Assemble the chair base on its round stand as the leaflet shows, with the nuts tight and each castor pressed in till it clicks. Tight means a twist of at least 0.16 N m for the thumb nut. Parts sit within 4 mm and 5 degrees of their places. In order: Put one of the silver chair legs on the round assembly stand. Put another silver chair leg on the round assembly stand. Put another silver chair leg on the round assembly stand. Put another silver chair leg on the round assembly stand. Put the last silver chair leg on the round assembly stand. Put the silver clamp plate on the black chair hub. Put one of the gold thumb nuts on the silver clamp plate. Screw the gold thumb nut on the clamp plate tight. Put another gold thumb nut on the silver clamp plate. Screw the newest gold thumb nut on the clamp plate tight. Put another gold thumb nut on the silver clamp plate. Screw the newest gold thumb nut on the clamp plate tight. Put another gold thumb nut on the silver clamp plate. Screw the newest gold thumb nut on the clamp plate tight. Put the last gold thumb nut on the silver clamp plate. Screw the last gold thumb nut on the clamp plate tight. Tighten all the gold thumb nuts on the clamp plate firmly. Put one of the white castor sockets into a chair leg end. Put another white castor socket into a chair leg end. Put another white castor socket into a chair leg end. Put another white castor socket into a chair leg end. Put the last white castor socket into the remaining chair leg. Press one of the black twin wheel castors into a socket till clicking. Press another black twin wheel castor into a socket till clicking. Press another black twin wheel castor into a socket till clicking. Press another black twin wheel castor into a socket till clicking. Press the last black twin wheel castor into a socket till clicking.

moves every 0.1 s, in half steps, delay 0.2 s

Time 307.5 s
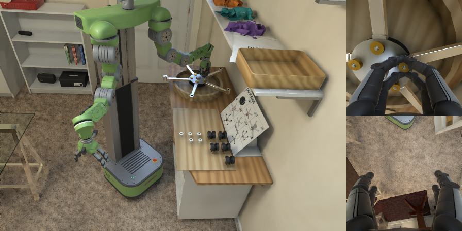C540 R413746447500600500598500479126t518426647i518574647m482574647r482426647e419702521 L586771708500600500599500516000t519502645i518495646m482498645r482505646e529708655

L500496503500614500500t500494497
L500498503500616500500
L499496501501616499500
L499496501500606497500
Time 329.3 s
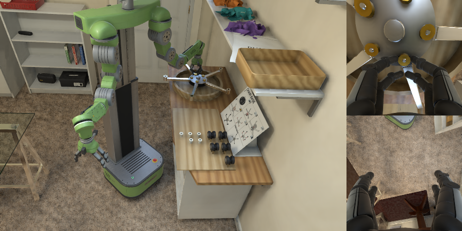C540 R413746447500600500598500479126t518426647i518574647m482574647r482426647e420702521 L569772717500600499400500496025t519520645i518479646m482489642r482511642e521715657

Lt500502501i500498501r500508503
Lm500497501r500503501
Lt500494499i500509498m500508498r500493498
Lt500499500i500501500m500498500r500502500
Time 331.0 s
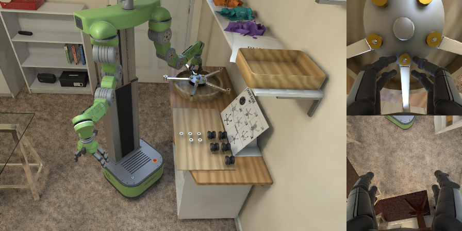C540 R413746447500600500598500479126t518426647i518574647m482574647r482426647e419702521 L568771717500600500404500471032t519524646i518476647m482476647r482524647e520715657

Lt500492500i500508500m500508500r500492500
Lt500489500i500512500m500512500r500488500
Lt500497500i500505499m500505499r500495499
Lt500489495i500517493m500516493r500484493
Lt500478488i500532482m500528483r500472483
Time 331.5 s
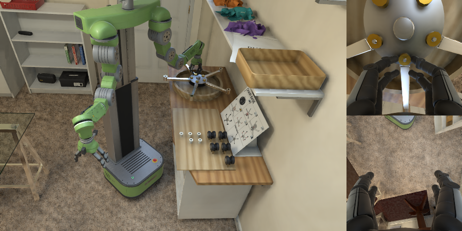C540 R413746447500600500598500479126t518426647i518574647m482574647r482426647e420702521 L568771717500600500404500471023t519520648i518481647m482485647r482515647e520715657

L499500501t500471484i500541475m500534478r500466478
Li500539476m500525483r500475483
L497498503501502501500t500470484i500541475m500527483r500473483
L500496506501516501500t500471485i500540476
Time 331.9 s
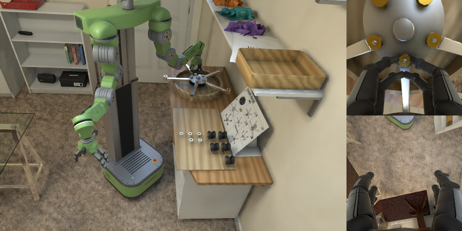C540 R413746447500600500598500479126t518426647i518574647m482574647r482426647e419702521 L568772716500600500404500471018t519517645i518483645m482495640r482505640e520716656

L501496507500530500500
L503496508501538499500
L503496508501538499500
L502496510500524500500
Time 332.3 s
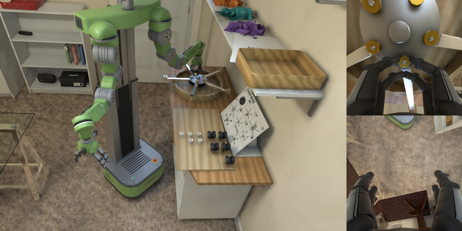C540 R413746447500600500598500479126t518426647i518574647m482574647r482426647e419702521 L569772716500600500401500489016t520516645i518484645m482495641r482505641e521715657

hold
L499496510
hold
L497500503500500500500
hold
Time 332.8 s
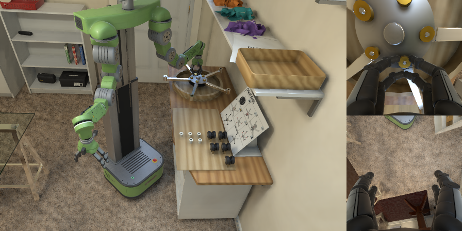C540 R413746447500600500598500479126t518426647i518574647m482574647r482426647e419702521 L569772715499600499400499499015t520515645i518484645m482495641r482505641e521715657

Lt498474486i501539476
Li501539476
Lt498478489i501535481m500523486r500477486
L497498509t499490496i501516494m500510495r500490495
L499496513503504500500t501500500i500500501m500499500r500501500
Lt500501500i500499500m500498500r500502500
Lt500501500i500499500m500497500r500503500
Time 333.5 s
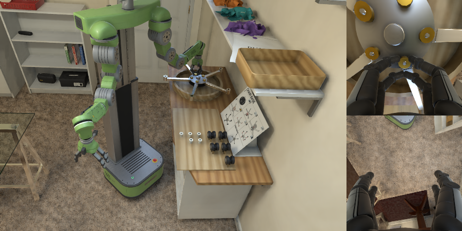C540 R413746447500600500598500479126t518426647i518574647m482574647r482426647e419702521 L569772715499600499400499498016t520516645i518484645m482494642r482505641e521715657

Lt499501499i500499499
Lt499503499i500497499m500495500r500505500
Lt498505500i500495500m500489503r500512503
Lt498507501i500494501m500487504r500513504
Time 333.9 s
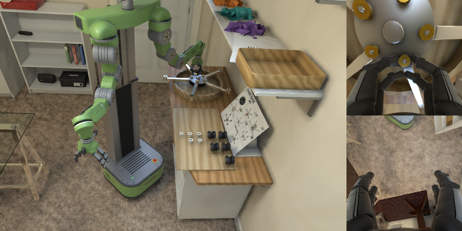C540 R413746447500600500598500479126t518426647i518574647m482574647r482426647e420702521 L569772717499600500400499500023t521519645i518480646m482491642r482508642e521714657

Lt499504501i500496501m500489504r500511504
Lt499501501i500497501m500493502r500507502
Li500498501m500496501r500504501
hold
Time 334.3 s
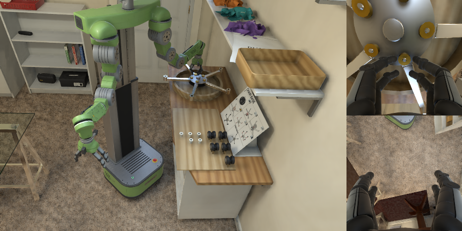C540 R413746447500600500598500479126t518426647i518574647m482574647r482426647e420702521 L569772717499600500400499500034t519525646i518476646m482479646r482521646e521714657

hold
Li500499501
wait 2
L496500499501482499500i500498501
L493500499501466499500
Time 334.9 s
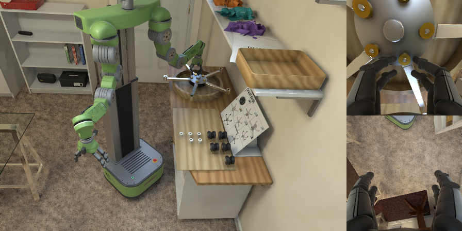C540 R413746447500600500598500479126t518426647i518574647m482574647r482426647e419702521 L569771717499600500400499500033t518525646i518476647m482476646r482524646e521714657

L492500500500460500500
L492500500500462500500
L494500500500476500500
hold
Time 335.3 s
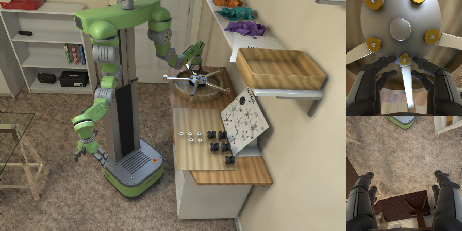C540 R413746447500600500598500479126t518426647i518574647m482574647r482426647e419702521 L568771717500600500404500473034t518525646i518475647m482476646r482524646e520715657

L499500501500498500500
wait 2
Lt500497500i500503500m500502501r500498501
Lt500492500i500509499m500507500r500493500
Lt500488500i500513499m500511500r500489500
